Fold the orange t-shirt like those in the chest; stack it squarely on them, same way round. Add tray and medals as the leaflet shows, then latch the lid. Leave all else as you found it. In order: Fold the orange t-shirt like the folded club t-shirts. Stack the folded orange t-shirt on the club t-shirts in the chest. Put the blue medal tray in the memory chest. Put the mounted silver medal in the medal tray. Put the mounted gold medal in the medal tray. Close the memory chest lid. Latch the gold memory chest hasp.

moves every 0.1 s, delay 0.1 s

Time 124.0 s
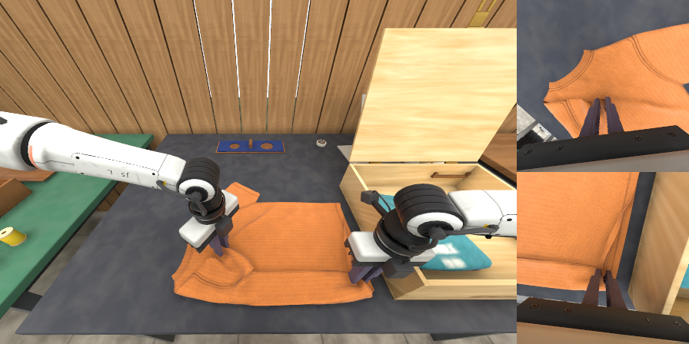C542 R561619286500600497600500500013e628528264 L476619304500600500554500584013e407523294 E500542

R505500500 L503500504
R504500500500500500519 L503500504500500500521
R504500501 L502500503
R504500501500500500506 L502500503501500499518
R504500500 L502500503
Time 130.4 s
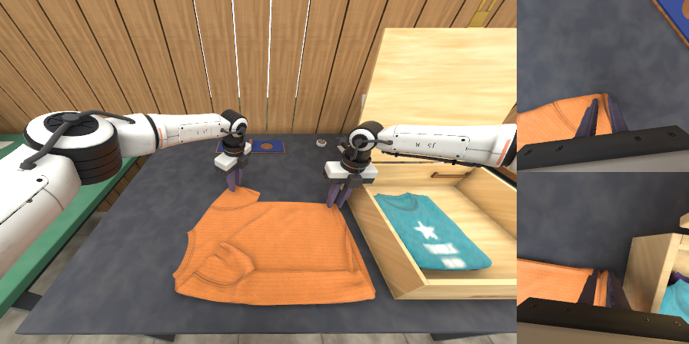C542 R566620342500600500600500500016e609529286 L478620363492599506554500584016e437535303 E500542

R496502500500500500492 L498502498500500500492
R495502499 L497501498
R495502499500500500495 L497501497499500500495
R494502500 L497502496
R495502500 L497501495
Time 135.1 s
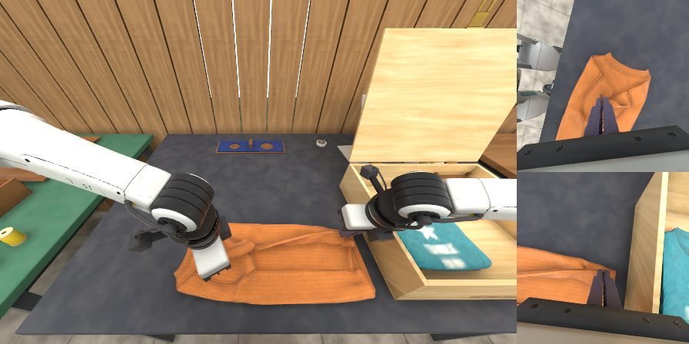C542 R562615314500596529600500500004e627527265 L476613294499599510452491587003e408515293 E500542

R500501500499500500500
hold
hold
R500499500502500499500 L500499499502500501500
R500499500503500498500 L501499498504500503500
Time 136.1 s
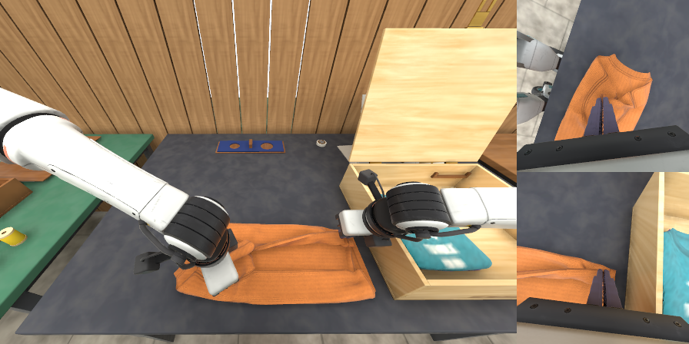C542 R562615313505593536600495499004e626528267 L477614292491598519451479584003e419514296 E500542

R500498500505501496500 L501500497508500506500
R500498500505500497500 L501499498506500505500
R500499499504500498512 L501499498504500504512
hold
hold
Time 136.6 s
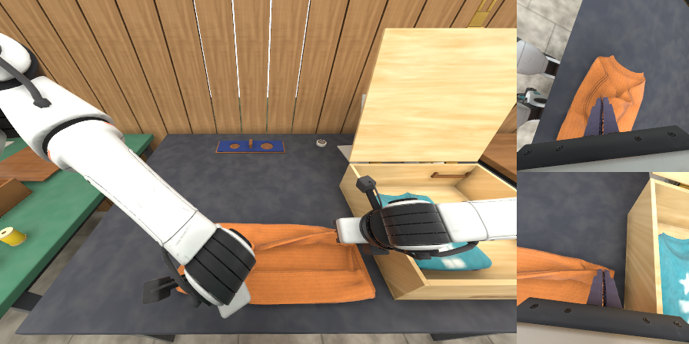C542 R562614313511589544599489497004e623527271 L478614291480593531454463581003e433512299 E500542

hold
hold
hold
R500500501500500500513 L500500500500500500506
R501500501 L501500498
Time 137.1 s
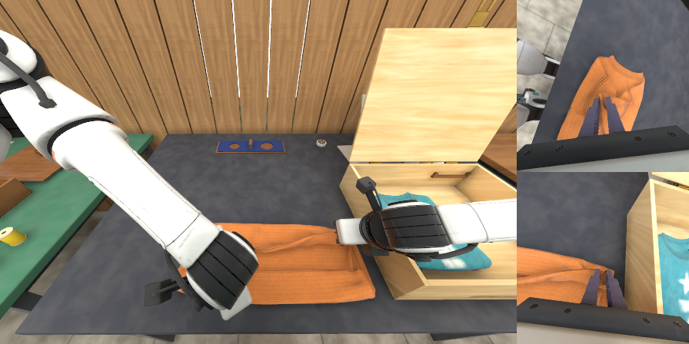C542 R562614313512589544599488497016e623527271 L478614290480593531454463581015e434512299 E500542

R503500500500500500507 L502500496
R505499499 L504499493
R505498499499500500500 L506498491e513497499
R503495497497500501500 L507497490
R501491495495500501500 L507496490500500500503
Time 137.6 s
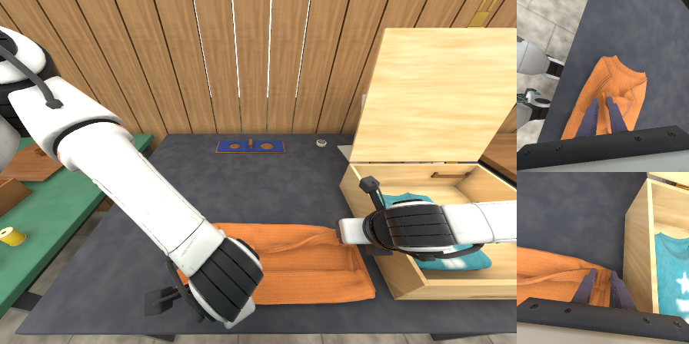C542 R564614313512589544599488497036e625527269 L479614288480593531454463581021e437512299 E500542

R499487493493500502500 L507493489
R498484492491500502500 L507489489
R498481492491500502500 L506484491
R497480493491500502500 L504481494
R497485495494500502500 L501485500498501499500
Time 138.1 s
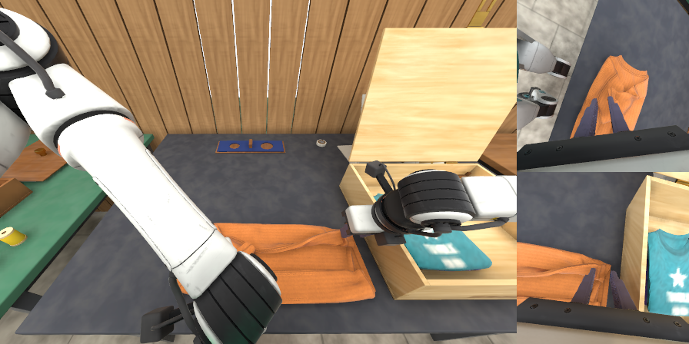C542 R564606309508595531600492499036e627523264 L483608282480593532454463581024e442509298 E500542

R498491498496500501500 L498490506496504499500
R498493498496500501500e498493500 L495491511493506498500
R497491498495500501500 L494489514492507496503
R497490498494500501500 L493487515491508496500
R497489497494500501500 L493487515491509497505
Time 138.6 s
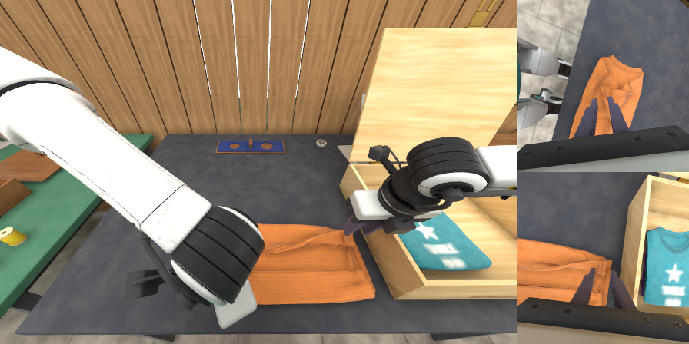C542 R562600307505597522600495500036e626519264 L482601286486596524460472587024e427507296 E500542

R498489497495500502500 L494487515491508497500
R498490497495500502500 L494488514491508497500
R498492498495500501500 L495490512493507497500
R498494499 L496493509495505498500
R499497499499500500500
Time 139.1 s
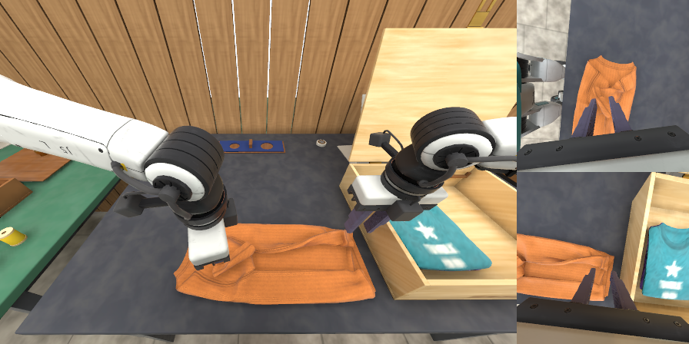C542 R561594306503599512600497500036e625517264 L478594293495599509472490596029e409510291 E500542

L500499501
R500500500
hold
L500500500500501500500
R499500501 L501500501500504500500
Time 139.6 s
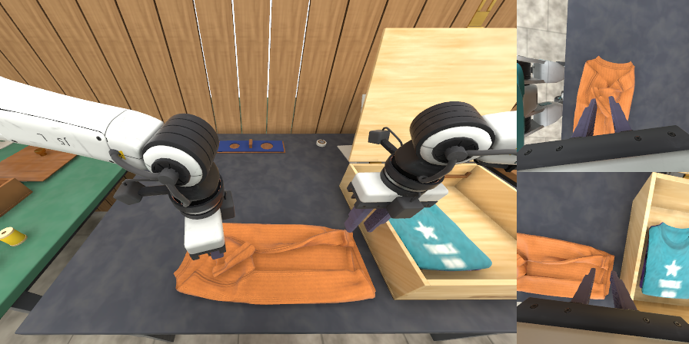C542 R560594306503599511600497500036e625517264 L478594294495600507474492596029e408511291 E500542

R499501503499500500500 L502501503499507500500
R498502505 L503501504499511500500
R497503506 L504502505499515500500
R496503506500500501500 L504503505499516500500
R497504507 L504505505498516500500
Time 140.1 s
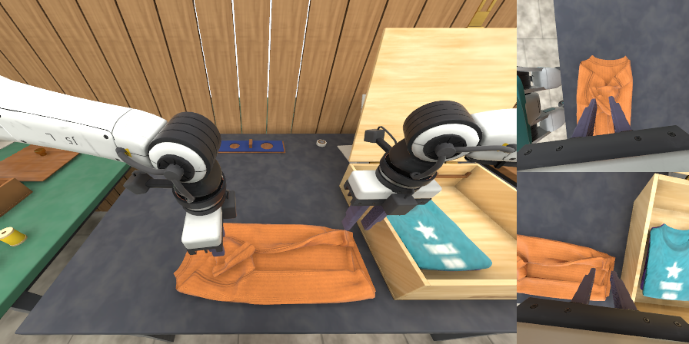C542 R560594308503599510600497500036e624517266 L479594296497600507491493599029e408513291 E500542

R497506507 L505506505498516500500e502505503
R497508506499500501500 L504506504499516499500e503505502
R497508505 L504507504499516499500e501505502
R497509505 L504508503499516500500
R497510506 L503509503498517500500
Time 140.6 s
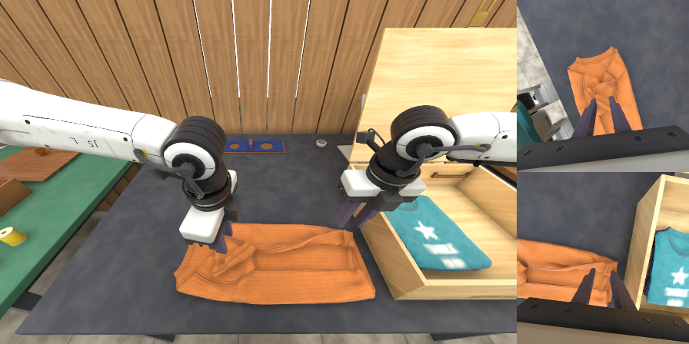C542 R558598311501600508600499500036e622518269 L482597299499600504522496598029e409516293 E500542

R498511505 L503510503498517500500
R497512505499500501500 L504511502499516500500
R497513505 L504512501499516500500
R498514505e497502505 L503513502499516499500
R498515505e494502507 L503514501498515499500
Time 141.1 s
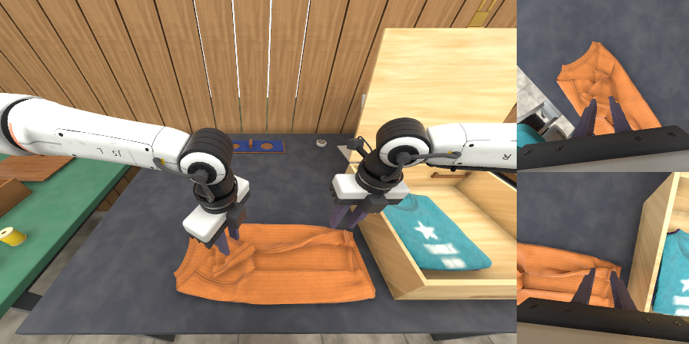C542 R556604314500600507600500500036e620520273 L484603300499600502551499586029e410521295 E500542

R497518504500500500500 L503518500499512500500
R498522504 L504522500500508500500
R499520504 L503520500
R499516502 L502515500
R499509497 L502509499500500500500
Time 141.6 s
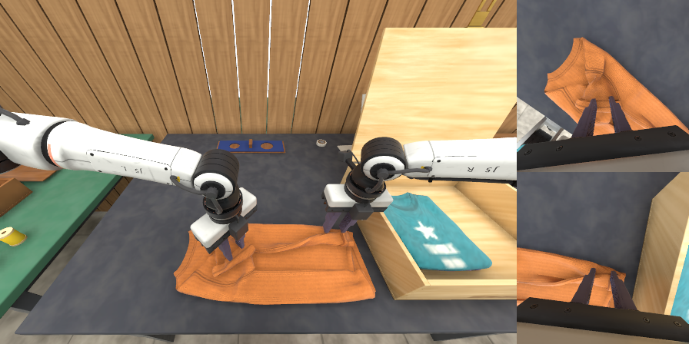C542 R555614316500600507600500500036e617523277 L485613300500600500567500574029e412527297 E500542

R500503494 L503503497
R500500490 L505500494
R500500487 L507500493
R500500486 L507500493
R500500486 L507500492
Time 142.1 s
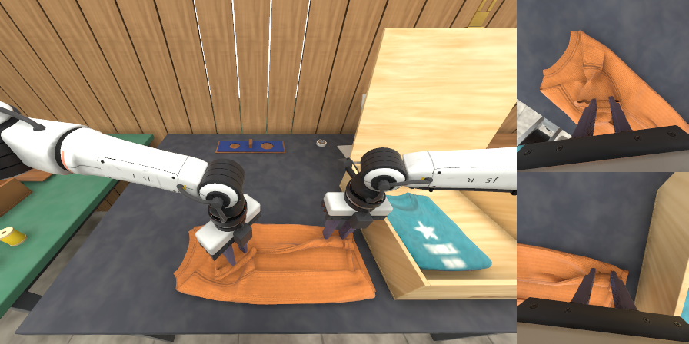C542 R555617312500600508600500500036e618525276 L488615298500600500567500574029e415528298 E500542

R500500486 L507500492
R500500486 L507500492
R500500486e503499496 L507501493
R500501486e503497496 L508501493
R500501486 L508500492
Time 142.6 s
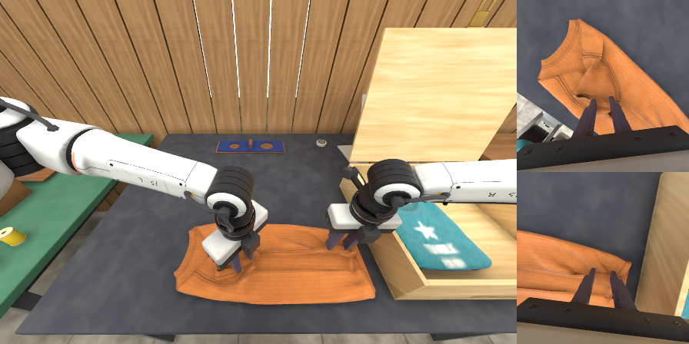C542 R555617304500600508600500500036e621525273 L491616294500600500567500574029e419528300 E500542

R500500486 L507500492
R500500489 L505500494
R501499492 L504499496
R501493495 L502493498e501494500
R500485499 L501485500e500487498
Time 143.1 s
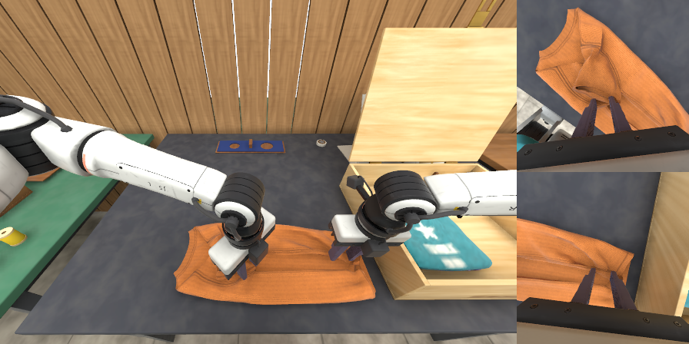C542 R555617298500600508600500500036e622525271 L495615290500600500567500574029e423528301 E500542

R500476501499503500500 L500476501500503500500e497485497
R500470502498507501500 L499471501500507500503
R501469506497511501500 L497470502500510500500
R503471509497514500503 L495472504500512500508
R505472513497515500500 L493474506499513500500
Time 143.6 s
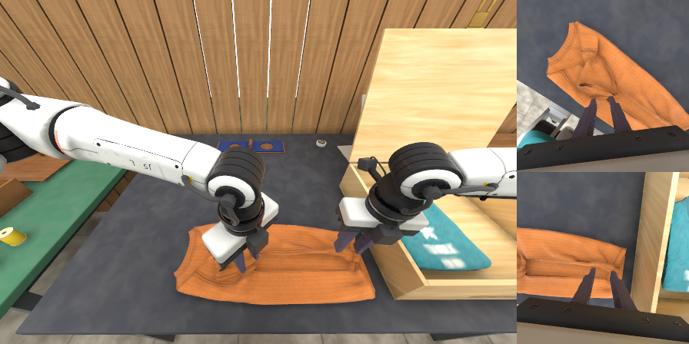C542 R555604299500600505600501490036e623520268 L494603291500600500574499568031e421521299 E500542

R505475516497514500504 L492476507499513501500
R505481515497512500500 L493482507500510501500
R504487513498509500500 L494489506500507500500
R502493507 L496495503500504500500
L499498501500501500503
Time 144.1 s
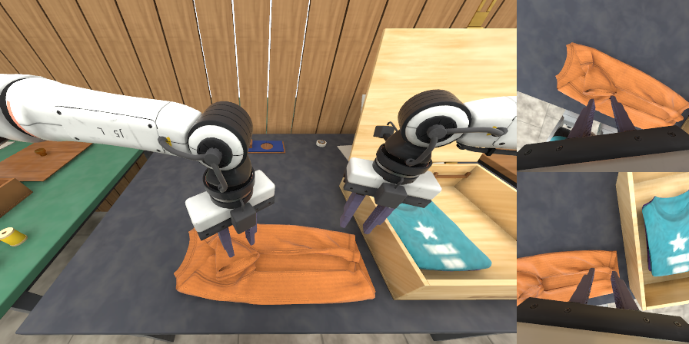C542 R558592306500600500594500467040e622516268 L491592294500600500586500551037e416518296 E500542

hold
hold
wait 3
R499500501 B500500499
R499500502 L499501501 B499500498
R498500504e497496502 L498501503 B498500495
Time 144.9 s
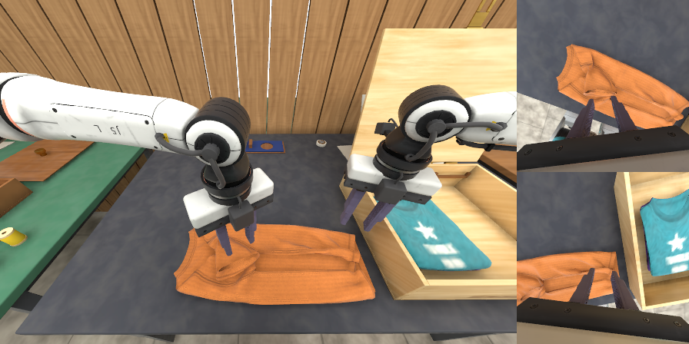C542 R558591307500600500594500466040e622516269 L490591294500600500586500550040e415517296 E500542

R498500505 L498500504 B496500493
R497500507500499500500 L498499504500499500500 B495500490
R496500508500498500500 L496500505500498500500 B494500488
R494500511500498500500 L495500507500498500500 B493500486
R492500512500498500500 L494500507500498500500 B492500484
